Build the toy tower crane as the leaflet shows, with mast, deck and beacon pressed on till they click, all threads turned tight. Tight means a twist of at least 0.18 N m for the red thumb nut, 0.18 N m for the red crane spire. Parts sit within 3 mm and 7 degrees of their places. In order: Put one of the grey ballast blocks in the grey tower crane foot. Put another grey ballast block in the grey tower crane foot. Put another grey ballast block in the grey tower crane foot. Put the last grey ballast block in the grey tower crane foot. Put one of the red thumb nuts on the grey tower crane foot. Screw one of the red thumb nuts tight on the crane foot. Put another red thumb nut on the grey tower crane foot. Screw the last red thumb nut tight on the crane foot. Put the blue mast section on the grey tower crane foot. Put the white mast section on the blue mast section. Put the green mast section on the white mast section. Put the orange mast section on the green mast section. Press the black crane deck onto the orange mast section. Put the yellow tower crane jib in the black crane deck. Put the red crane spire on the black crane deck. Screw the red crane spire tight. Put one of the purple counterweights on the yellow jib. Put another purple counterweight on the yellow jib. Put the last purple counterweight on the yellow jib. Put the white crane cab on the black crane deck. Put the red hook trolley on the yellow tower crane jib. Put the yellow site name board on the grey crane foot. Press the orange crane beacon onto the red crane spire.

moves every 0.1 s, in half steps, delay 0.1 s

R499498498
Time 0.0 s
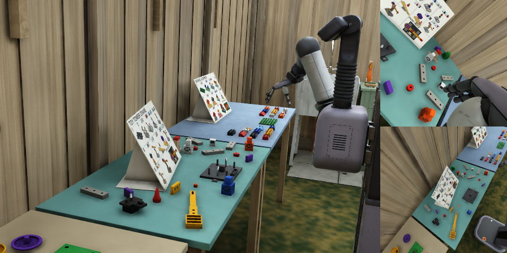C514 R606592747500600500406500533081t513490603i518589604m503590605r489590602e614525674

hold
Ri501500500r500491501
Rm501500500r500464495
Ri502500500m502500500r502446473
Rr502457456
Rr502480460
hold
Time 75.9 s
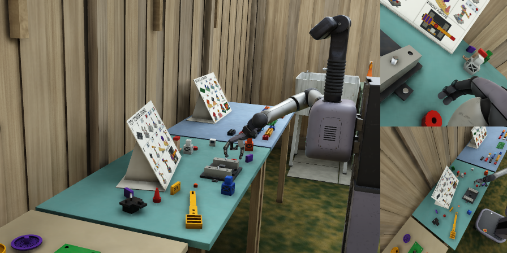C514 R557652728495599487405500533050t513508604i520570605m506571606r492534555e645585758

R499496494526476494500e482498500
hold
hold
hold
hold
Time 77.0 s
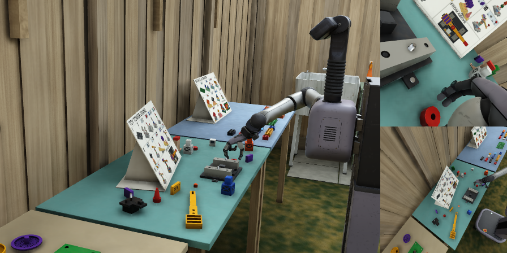C514 R557655730500600500402500520040t513513604i520565605m506566606r492534555e643586758

Ri500495500m500494500
Rt500504500i500495500m500494500
R502500499500502500500t499504500i500495500m500494500
Rt499504500i500495500m500494500
Rt500504500i500495500m500494500
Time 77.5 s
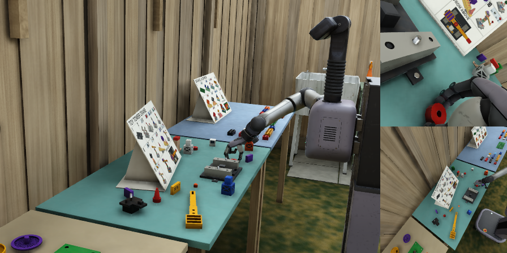C514 R557657730500600500402500520026t513518605i520557605m506557606r492534555e642586758

Rt500499500i500495500m500500499
R499500498t500504499i500498499m500497498
Rt501511498i499497499m500495498r500500499
Rt501518496i499495498m499493498r500500497
Rt502518496i499493498m499492498
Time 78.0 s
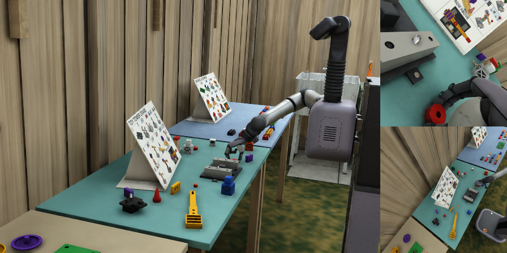C514 R557657730500600500402500521024t513519605i520555605m506555605r492534555e642586758

Ri499492498
Rt501516496m500491497r500500498
Rr500500498
R499494498500498500500m500492497r500500498
R497462490500494500500
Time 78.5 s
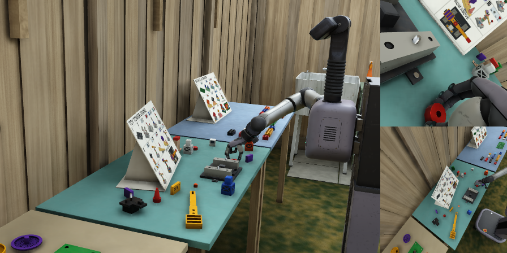C514 R557657730500600500402500521022t513520605i520554605m505554605r492534550e642586758

R492428479500488500500r500501498
R482402455500476500500
R472394431500462500500
R463398409500448500500r500501498
R458410394502438499500
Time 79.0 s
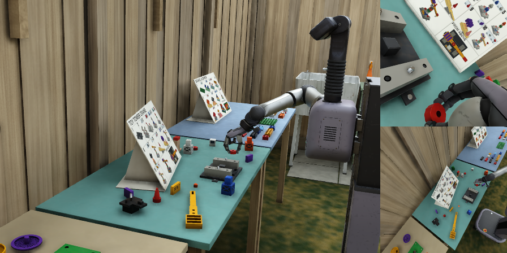C514 R554643723500600500400500507022t513520605i520554605m505554605r492535549e642583758

R453432380500430500500e416454484
R449456371500424500500
R448484365500422500500
R445502364498420501500
R446518366498422501500e376498450
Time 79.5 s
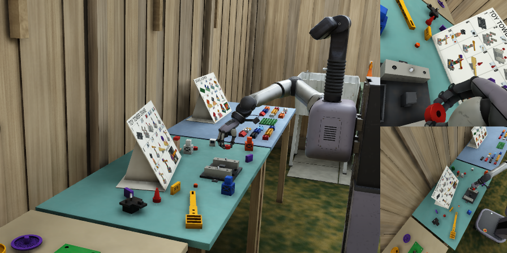C514 R544632699501600501409501459022t513520605i520554605m505554605r492536547e625573755

R450532375498428501500
R460550399498442501500
R473562429498460501500
R486550458498476501500
hold
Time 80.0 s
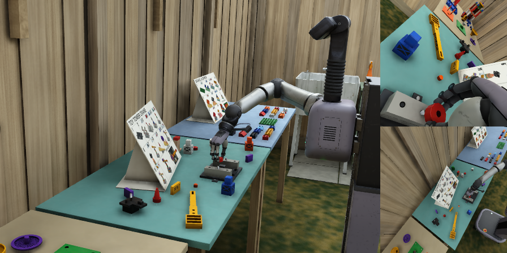C514 R536642678501600500434500425022t513520605i520554605m505554605r492536547e602576745

hold
hold
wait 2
R502506499
R502512499
R502516499
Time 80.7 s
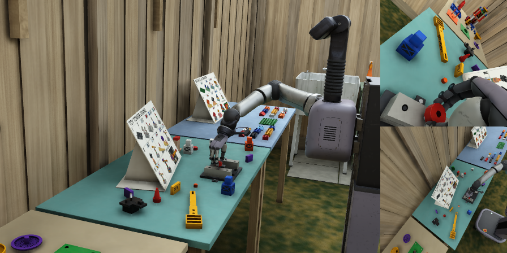C514 R535644677500600499436500423022t513520605i520554605m505554605r492536547e601577744

R499516498503506501500
R499512498503530501500e499492498
R502506499502558499500e498492496
R502502499500582500500
R502498499500602500500
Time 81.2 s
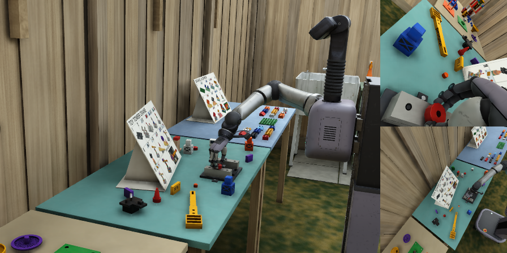C514 R535646678501600501423501436022t513520605i520554605m505554606r492536547e600577744

R500498500499616503500e476512483
R500498500500628504500
R498496501498636505500t501515496i498491497
R500496500500640504500e432518436
R500496500500640504500
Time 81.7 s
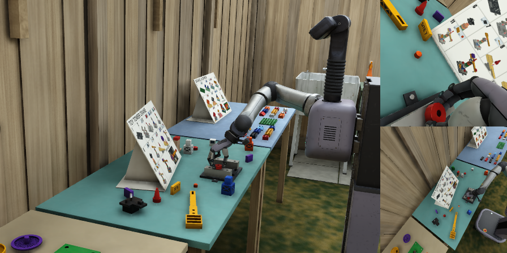C514 R535647678502600500400502502022t512520604i520555606m505555606r492536547e595578739

R502498499502640504500
R503498501501636502500
R504498498501602502500
R504498498503560501500
hold
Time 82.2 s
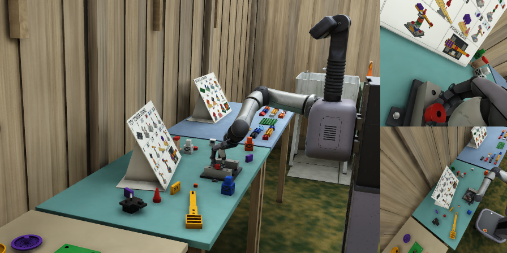C514 R535647678500600499440500580022t512520605i519554605m505554606r492536547e582582724

hold
R502498499
hold
Rt500513497i499493498m500494498
Rt500505499i500497499m500498499
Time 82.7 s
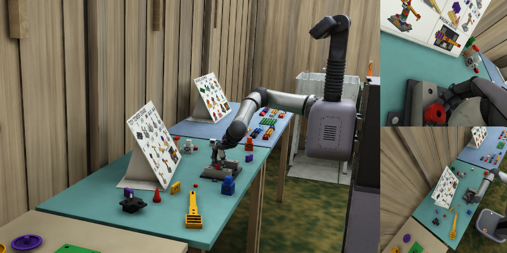C514 R535646678500600501450499587022t512520605i519554605m505554606r492536547e581582722

R502498499500498500500t500499500i500501500m500501500
R502498499500490500500t500498500i500502500m500502500
R502498499500474500500t500497500i500503500m500503500
R501498497500436500500t500496500i500504500m500504500
R500496496500396500500t500490500i500511500m500512500r500499503e546476564
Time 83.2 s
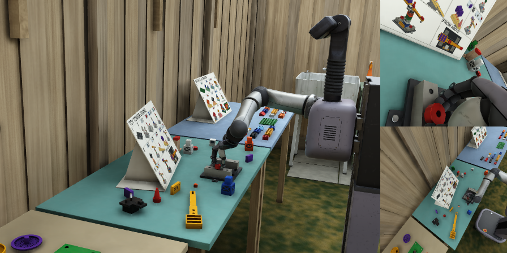C514 R535646678500600500439500579029t512516605i520558605m505558606r492536547e582581724

R503496496499364498500t500493500i500511500r500498505
R503494496500354500500r500498506
R492494497500388500500r500499505e560488566
R480494496501430502500t501500500
R471496483501458502500r500500502
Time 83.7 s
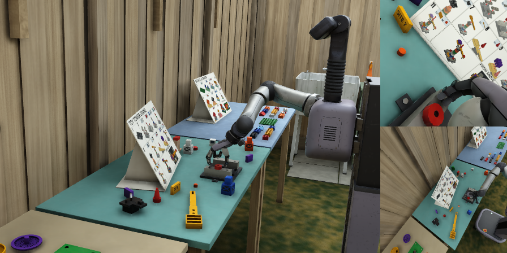C514 R534646678500600500401500511047t512509605i520569605m505569606r492533554e593577737

R468498467501466502500
R463500463500464500500
R455500469500462500500
R453500488500460500500t499502500
R459500507500460500500t498503500
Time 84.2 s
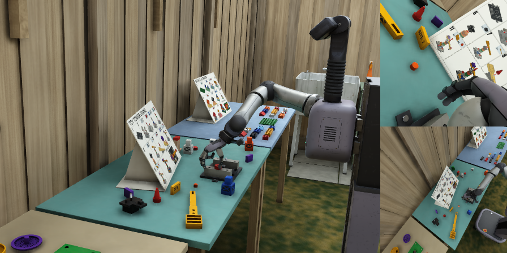C514 R527646672500600501401500486048t515509605i520569605m505569606r492533555e591577734

R476498523500460500500
R495498534498460501500t497501500
R518498531498460501500t498499499e533504535
R538500521498460501500
R551500503500460500500t499497500
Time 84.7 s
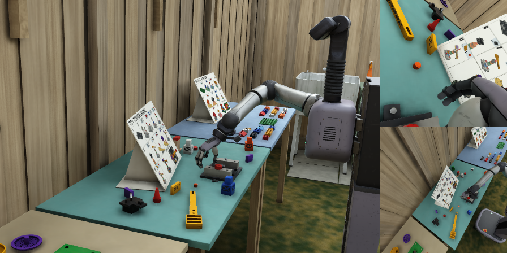C514 R525646677500600500407500462044t511512604i520569605m505569606r492533555e594576738

R553500485500460500500
R545498464500460500500t502497500
R530498449500460500500t504499500
R508500445502460499500t505501500
R486500446502460499500t504503501
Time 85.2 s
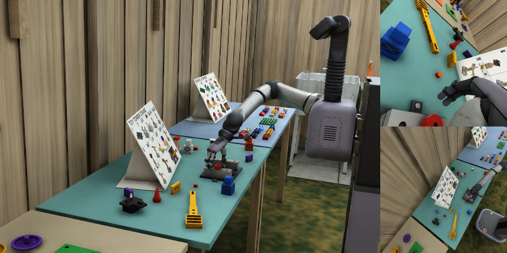C514 R534646673500600500421500438051t511506604i520569605m505569606r492533555e597576741

R471502461500460500500t502504500
R462500479500460500500t500504500
R467500501500458500500t498503500
R477500521500458500500
R497500533499458503500t497500500
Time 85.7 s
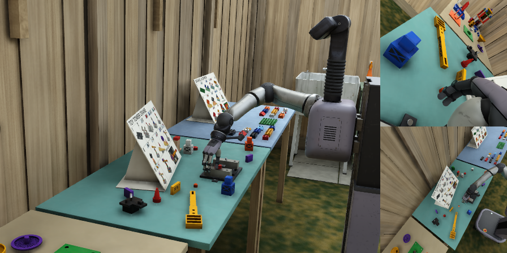C514 R528646668501600501443501418045t514512604i520569605m505569606r492533555e591581736

R515500539499458503500
R537500533498458501500e529534530
R551498521500458500500t500497500
R558500500500458500500t502497501
R555500477500460500500t504499501
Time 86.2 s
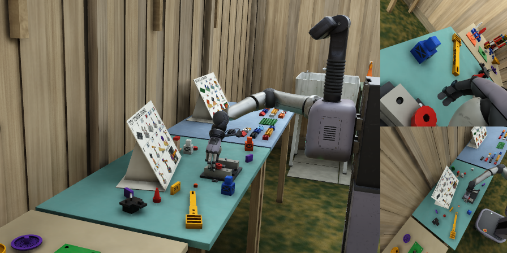C514 R532646674500600500466500406048t509509604i520569605m505569606r492533555e595586740

R541498457500460500500t505501501
R523498448500460500500t503503500
R502500450502460499500t501504500
R485500461502458499500t499504499
R472500480500458500500
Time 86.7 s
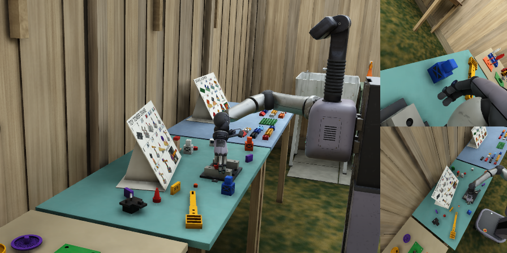C514 R538646667500600500493500400048t515509605i520569605m505569606r492533555e593588738

R469500500500458500500
R475500522500460500500t499499500
R487500540500460500500t498498500e487518484
R506500548500460500500
R525498546500460500500
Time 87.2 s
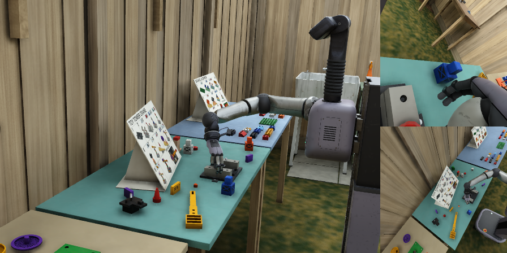C514 R534646670500600500524500403046t513510604i520569605m505569606r492533555e586591731

R543498532500460500500
R555498515500460500500
R560500494500460500500
R559500475500460500500
R540500460500460500500
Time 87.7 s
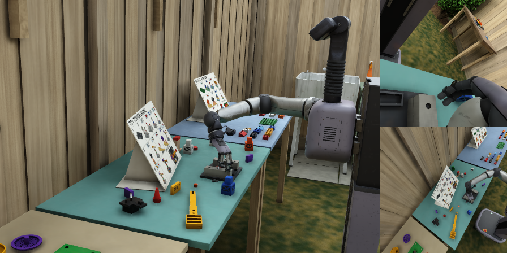C514 R542646674500600500547500412047t512510604i520569605m505569606r492533555e588591733

R517498449502458499500e466506454
R486498455502458499500
R462500470502458499500
R450500498500460500500
R448498526500460500500
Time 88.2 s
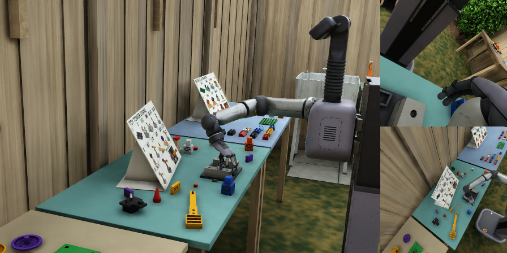C514 R541647667500600501572500431047t512510604i520569605m505569606r492533555e581592722

R465498551500460500500
R483498564500462500500
R497498553500472500500
R501498533
R502498513501492502500
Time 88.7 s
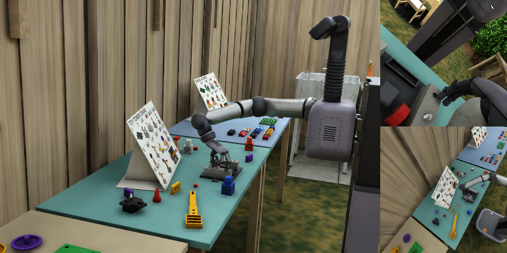C514 R537647676500600500585500448047t512510604i520569605m505569606r492533555e579592719

R502498504
hold
hold
hold
hold
R501488497500542500500e519504533
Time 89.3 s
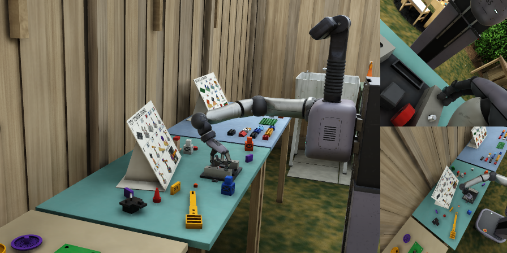C514 R537646677500600500587500450047t512510604i520569605m505569606r492533555e579591719

R501478497500586500500e538498566
R501474502500620500500e558494592
R501474506500634500500e574486602
R500480509498638501500e584482601
R501490511497640499500e586478591
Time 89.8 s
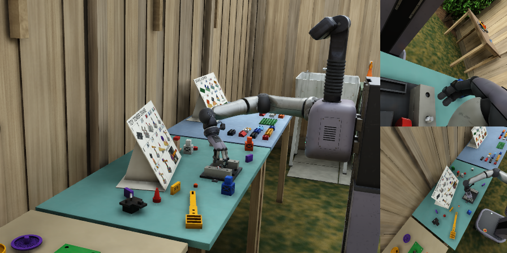C514 R537643678499600502541502409047t512510604i520569605m505569606r492533555e586590731

R500496513496640500500e583466577
R500498513496638502500e575454561
R499498512496628502500e558436540
R500496509496614502500e536410513
R501496506495604503500e519398493
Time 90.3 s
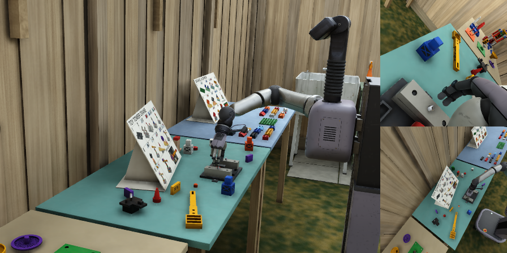C514 R536643681500600502451502413047t512510604i520569605m505569606r492533555e601583745

R502498508496596500500
R503498510496592500500
R501500511497594499500e496480491
R497500513498608501500e483502488
R495500512499622503500e468510480
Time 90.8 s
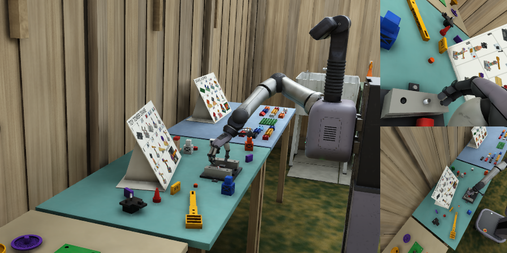C514 R537643684502600501405502467047t512510604i520569605m505569606r492533555e603569743

R494498514500634504500e450510463
R494496514501632506500e443506453
R496496509501598506500
R498498505500558504500
hold
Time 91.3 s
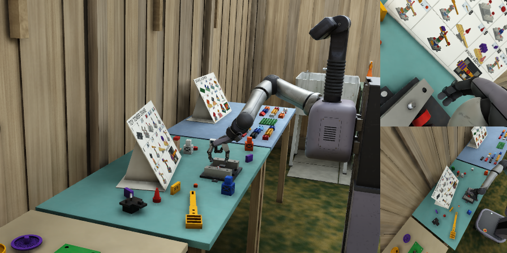C514 R536643686500600500408500538047t512510604i520569605m505569606r492533555e595570738

hold
hold
R501498497
R501502497t500505500i500496500m500495499
R501524497501500497500i500495500m500494499
R499546498t500505500i500495500
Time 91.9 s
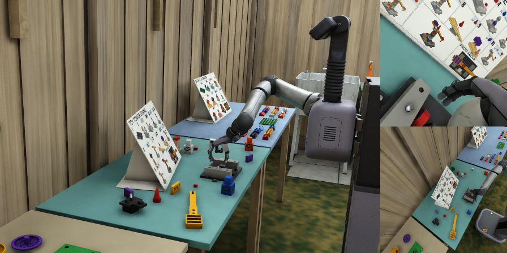C514 R536644686500600500410500544043t512512604i520567605m505566605r492533555e594571736

R499558498501502497500t500504500i500495500m500495500
R501554497t500504500i500495500m500496500
R502536499i500495500m500496500
Rt500504500i500495500m500496500
Rt500504500i500495500m500496500
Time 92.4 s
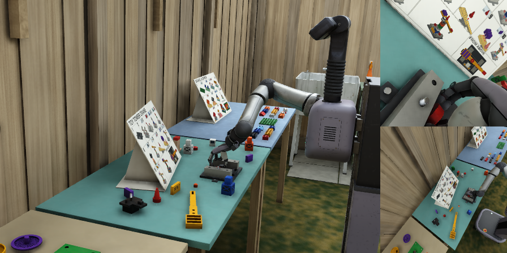C514 R536653686501600500411501545030t513517604i520560605m505560605r492533555e591575734

Rt500504500i500495500m500496500
R501500497t500499500i500499500m500496500
Rt500503499i500498499m500499499
Rt501510498i499495499m500497499r500501499
Rt502517496i499492498m500495498r500500497
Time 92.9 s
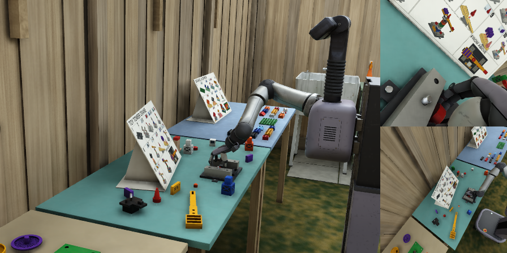C514 R536653686501600500411501545026t512518604i520557606m505556605r492533555e591575734

Rt502518496i499491498m500493498
Ri499490497m500492497r500500498
Rr500500498
Rr500500498
R499494498r500500498
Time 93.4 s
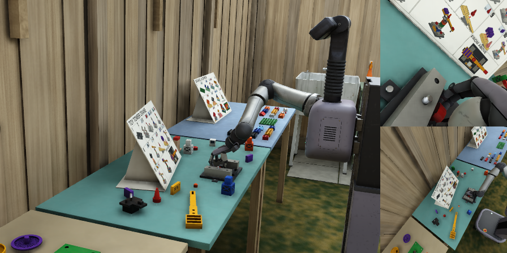C514 R536653686501600500411501545023t513521604i520556605m506556605r492534552e591575734

R499472498
R500444500498498501500r500501498e517478512
R503428505489490505500
R503426514480484510500
R505442533472478512500r500501498
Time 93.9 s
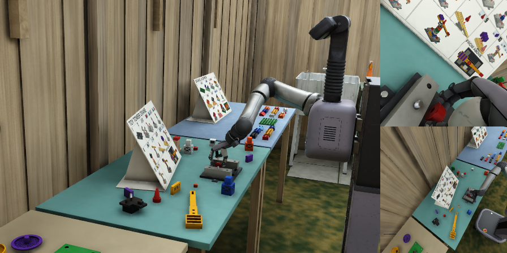C514 R536646686500600498410501543023t513520604i520556605m506556605r492535549e596571738

R507462550470476511500
R508480565470476511500
R509492572470476511500
R509496576469476509500
R508498579469476509500
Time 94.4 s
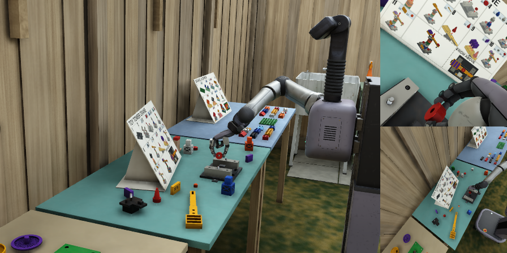C514 R537640697495597477404501527023t513520604i520556605m506556605r492536547e616574752

R508498579468478507500
R508500579468478507500
R506500578470478506500e563532518
R505500580470478506500
R505500580469478505500
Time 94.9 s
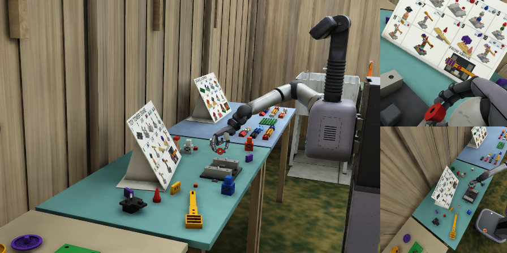C514 R539640710496590457401502513023t513520604i520556605m506556605r492536547e629578756

R504500579468478503500
R505500576468476503500
R506504573467474501500
R504510570465474502500
R502520562464474500500
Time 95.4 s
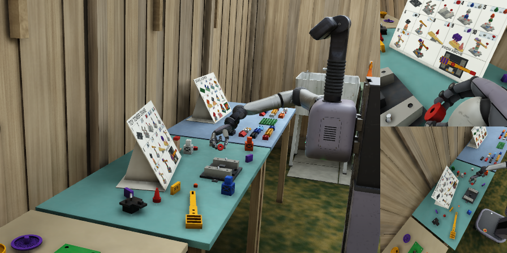C514 R541641727504578437400502496023t513520604i520556605m506556605r492536547e633588758

R501536547463474498500
R499552534462474497500
R498564519464476496500
R498568510469478496500
R499560503479484497500
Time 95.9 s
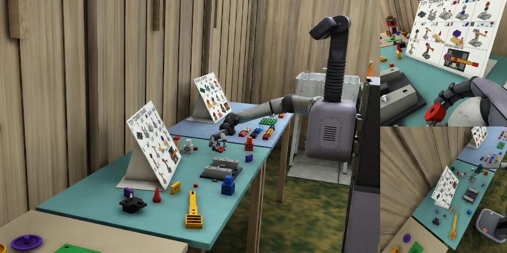C514 R541649735518559422402501478023t513520604i520556605m506556605r492536547e619598754

R502544499
R501526497496496500500t503517495r500501500
hold
hold
hold
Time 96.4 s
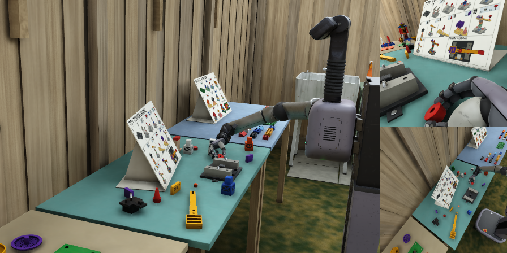C514 R541656735523553419404500472023t513521604i520556605m506556605r492536547e613603750

hold
R502500499t502513497i499493498m499494498
R502502499t500504499i500498499m500498499
Rt500499500i500501500m500501500
R501500497502500499500t500498500i500502500m500502500
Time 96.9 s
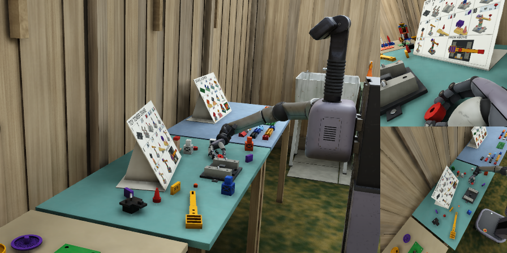C514 R541656735523553419404500472024t513520604i521557605m505556605r492536547e613603750

R501494497515496504500t500497500i500503500m500503500
R501486497530494510500t500496500i500504500m500504500
R501478497543490514500t500489500i500512500m500512500r500499504
R502476495547490517500t500491500m500511500r500498505
R502476495549490518500r500498506
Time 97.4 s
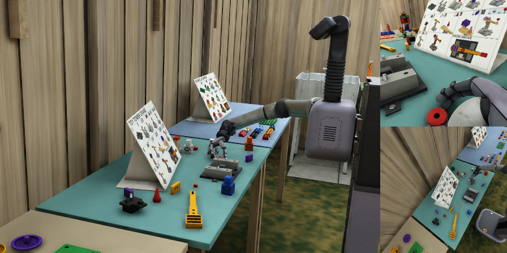C514 R541655736523566429405500469041t513512605i521565606m506565605r492536549e616599752

R502476495549490518500i499503500r500499504
R502476495550488520500r500499503
R502476495550488520500m500501500r500500502e537470511
R502480495548488520500e535474512
R502484495547490521500r500500501
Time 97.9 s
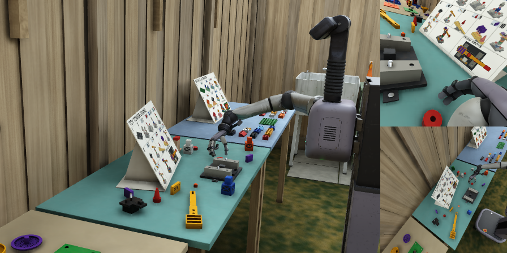C514 R541652736518588457407501462050t513508604i520570605m506570605r492534555e623590756

R502488495547490523500
R503492492547488523500
R503494492547488523500
R503496492545488522500
R504496494531492518500
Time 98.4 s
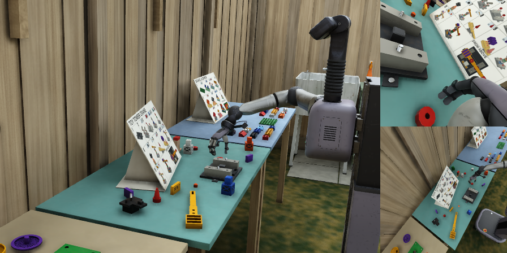C514 R541651736506599489411500455051t513508604i520570605m506571605r492534555e629585757

hold
hold
hold
hold
hold
R502516495502500499500t500506500i500495500m500495500
